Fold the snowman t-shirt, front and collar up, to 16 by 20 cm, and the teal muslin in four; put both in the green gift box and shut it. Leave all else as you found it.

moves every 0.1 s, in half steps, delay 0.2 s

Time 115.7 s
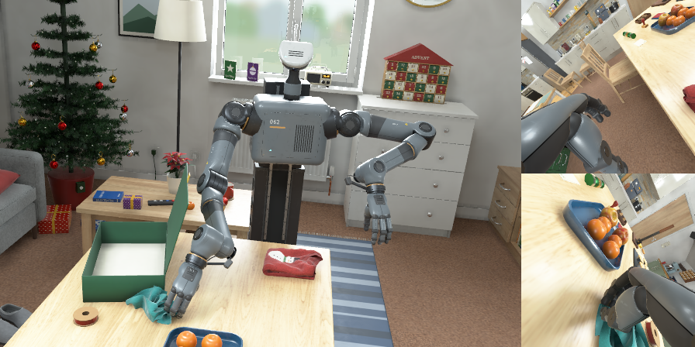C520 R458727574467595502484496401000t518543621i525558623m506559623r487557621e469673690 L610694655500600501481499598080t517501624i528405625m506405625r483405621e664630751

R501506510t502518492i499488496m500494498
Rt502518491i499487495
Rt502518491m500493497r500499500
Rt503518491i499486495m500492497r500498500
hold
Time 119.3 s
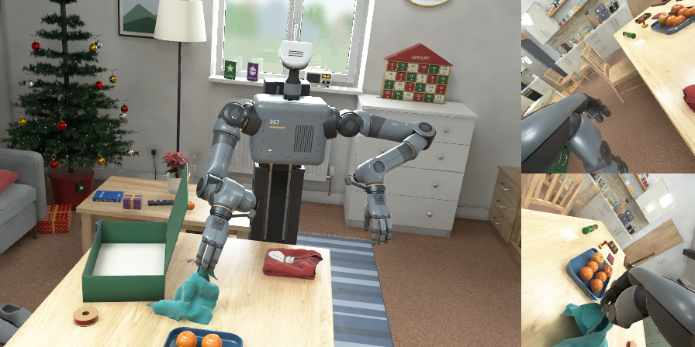C520 R478692581474596487497486401000t517546621i524557625m506557624r487552621e468679697 L610694655501600501481499598080t517501624i528405625m506405625r483405621e664630751

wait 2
R508492509499500499500 L494496500497502500500i500502500r500502500
R516486512497498497500 L486494494493504498500t500494501i500504501m500502500r500504500
R519482512497498497500 L481492490492506500500t500498500i500503500r500502500
R522480513497498497500 L479490489492508500500t500497500i500505500m500505500r500505500
R523476514497498497500 L477490489492508500500t500499499m500505500
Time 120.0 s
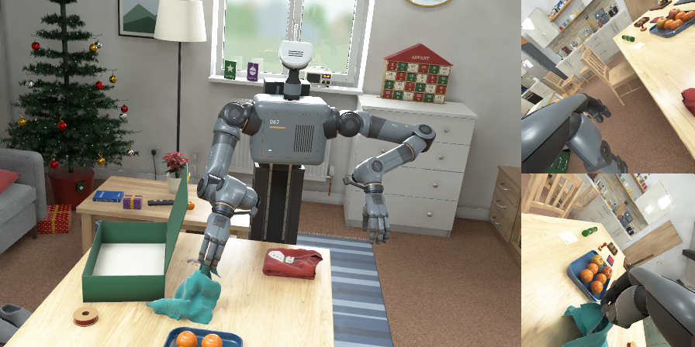C520 R482689583476596485497484401000t517546621i524557625m506557624r487552621e469679698 L606693652501600496484504599074t517498624i528409625m506407625r483408621e664633749

R525474516497498497500 L472490487490508498500t500497500i500505500m500505500r500505500
R525472516496498496500 L471490486489510499500t500496500m500505500r500503500
R526472514495496497500 L471490486489510499500t500496500i500505500m500505500r500505500
R527468516495496497500 L470490484489510499500t500496500m500504500
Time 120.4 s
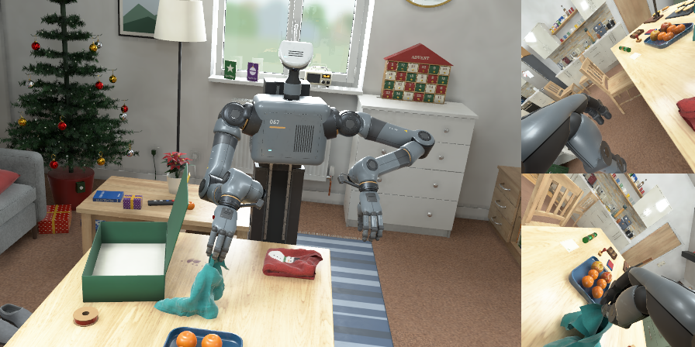C520 R487683585479596483498482402000t517545621i524557624m506557624r487552621e470680698 L600691649501600490491510599066t517496624i527413625m506412625r484413621e663638746

R529466517496498496500 L465492485490512501500t500496500i500504500m500505500r500505500
R527466516496498496500 L464490487487512501500t500496500
R526464517496496496500 L464492487487512501500t500496500i500503500m500504500r500503500
R526462517495496494500 L464494487487514501500t500496500r500502500
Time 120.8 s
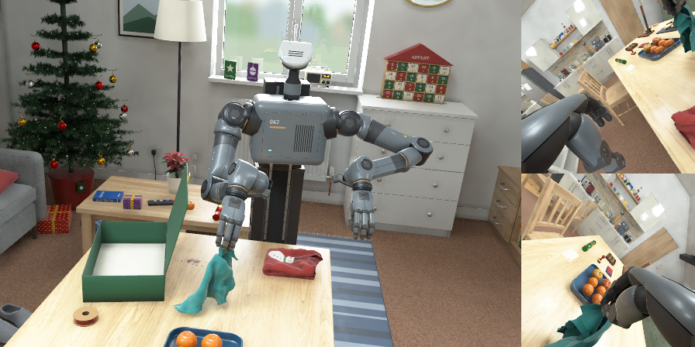C520 R493676588482596479500478402000t517545621i524557624m506557624r487552621e472680698 L593688644500598482499518598056t517491624i527418625m506418625r484418621e661644742

R526460517495496494500 L462494488487514501500t500496500i500503500m500503500r500503500
R525460516493498495500 L462496488489514502500t500499500i500501500m500501500
R523460514493498495500 L462496488489514502500t500493499i500505499m500503499r500502500e482524465
R522460515495496497500 L462496491489514502500t500499500i500502500m500502500e483520466
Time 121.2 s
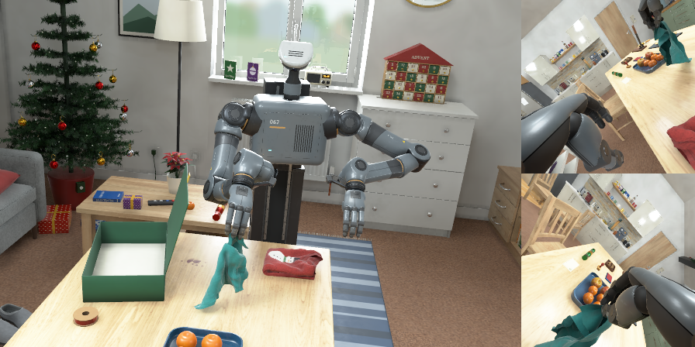C520 R499666591487595473501473404000t517545621i524557624m506557624r487552621e475680697 L583686640497596472511528595049t517487624i527421625m506421625r485421621e658650739

R522460515495496497500 L462496491489514502500t500497500i500502500r500502500e482522468
R520462514493498495500 L464498492489514502500t500492499i500505500m500504500e482522471
R519462512493498495500 L464498492489514502500t500499500i500501500m500501500r500502500
R518462514495496497500e506480476 L466498492490514504500t500495500i500503500m500502500
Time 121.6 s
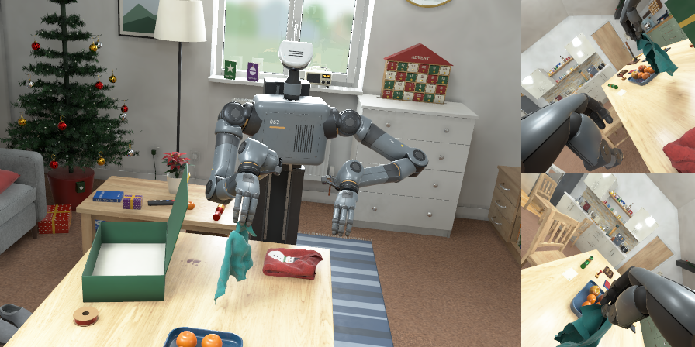C520 R503658593490595469503469405000t517545621i524557624m506556624r487552621e477679696 L575685637493594466519535592042t517483623i526424624m506424625r485423621e656653735

R516464512495496497500 L468498494490514504500t500502500i500499500m500499500r500501500
R513466512495498497500 L469500495491514502500m500500501r500501500
R513466512496498496500 L470500497491512502500m500499500
R511470509496498496500 L475500499493512504500m500501500
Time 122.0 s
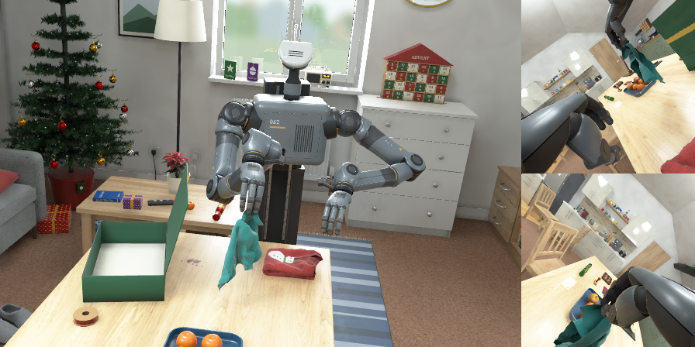C520 R508649595493593465504465406000t517545621i524556624m506556624r487552621e478677694 L567685634486591460529542586040t517481623i526425624m506424625r485424621e653657733

R509472510495498497500 L477502499493512504500
R508476509495498497500 L477502499494510503500
R507478507496498498500 L480502502494508503500
R504486504497500500500 L489502502
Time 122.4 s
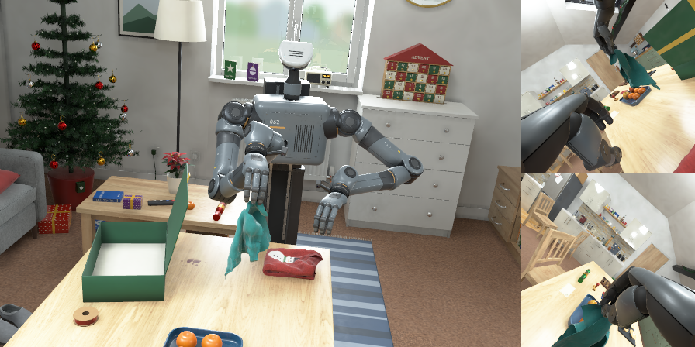C520 R510644596496592462504462408000t517545621i524556624m506556624r487552621e479676692 L562684633482588457535547581040t517482623i526425624m506425625r485424621e651660732

R501496504
R501502504
hold
hold
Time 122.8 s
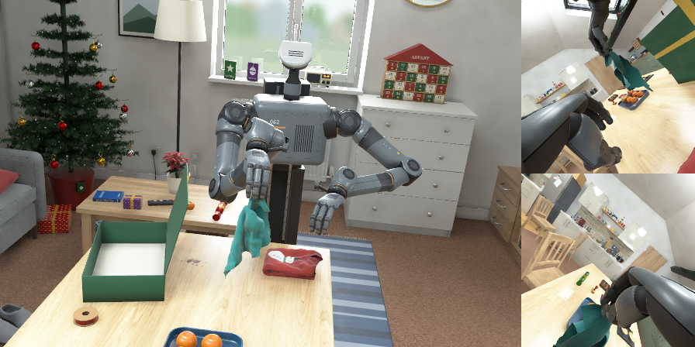C520 R510642596496592461504461408000t517545621i524556624m506556624r487552621e479675691 L561684633480588456536548580040t517482623i526425624m506425625r485424621e651661732

L500502503
hold
L499502501
hold
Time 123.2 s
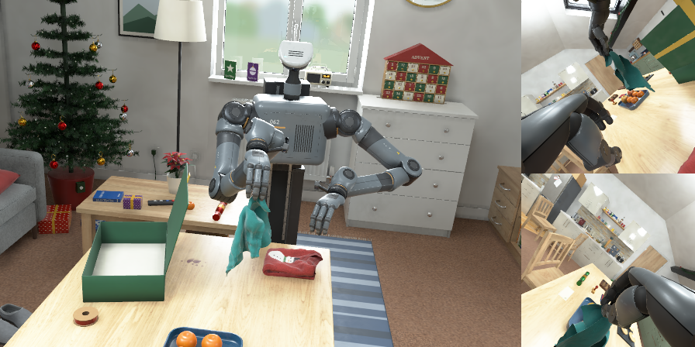C520 R510642596496592461504461408000t517545621i524556624m506556624r487552621e480675691 L561684633480588456536548580040t517482623i526425624m506425625r485424621e651661732

hold
hold
hold
hold
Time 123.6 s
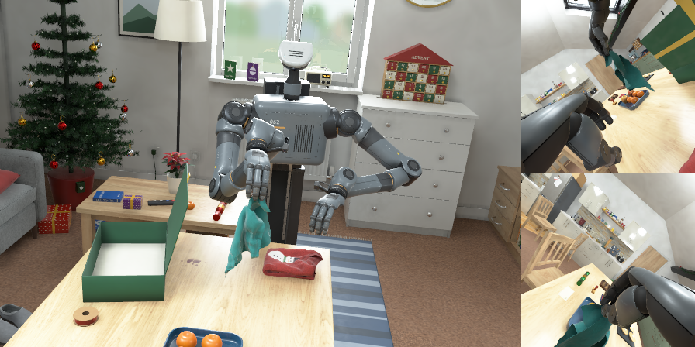C520 R510642596496592461504461408000t517545621i524556624m506556624r487552621e480675692 L561684633480588456536548580040t517482623i526425624m506425625r485424621e651661732

hold
hold
hold
hold
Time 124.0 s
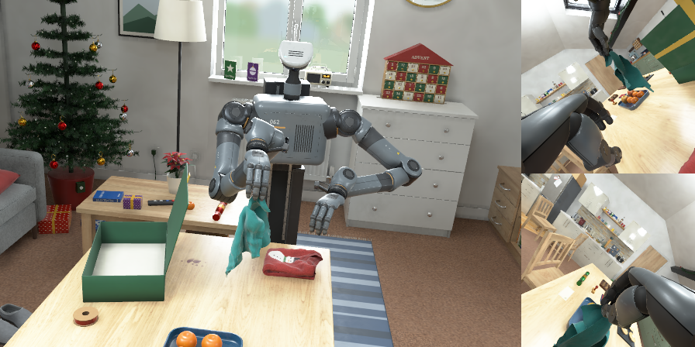C520 R510642596496592461504461408000t517545621i524556624m506556624r487552621e480675692 L561684633480588456536548580040t517482623i526425624m506425625r485424621e651661732

hold
hold
hold
hold
hold
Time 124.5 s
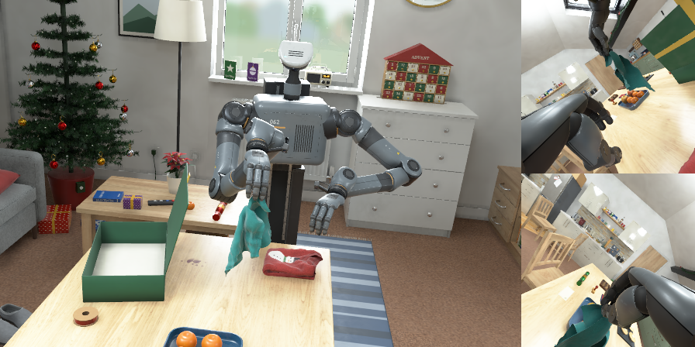C520 R510642596496592461504461408000t517545621i524556624m506556624r487552621e480675692 L561684633480588456536548580040t517482623i526425624m506425625r485424621e651661732

hold
hold
hold
hold
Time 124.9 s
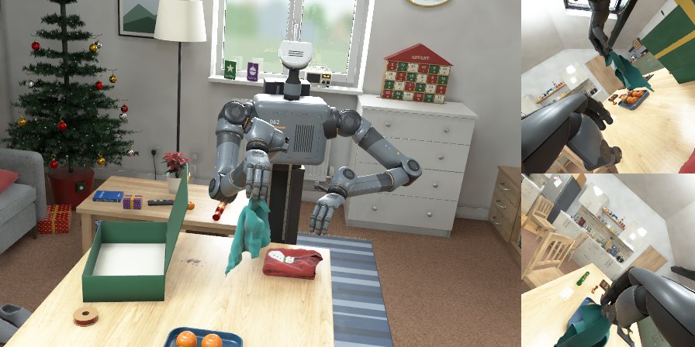C520 R510642596496592461504461408000t517545621i524556624m506556624r487552621e480675692 L561684633480588456536548580040t517482623i526425624m506425625r485424621e651661732

R503500503500502500500e495488486 L499500501500498506500
R504500504500506500500e491484484 L497500497502494511500r500501500
R504500502500508500500 L497498494502492514500t500496500i500502500m500501500
R505500503500508500500 L496498493501492516500t500499500i500501500
R507500505500508500500 L496498493502490517500t500497500i500502500
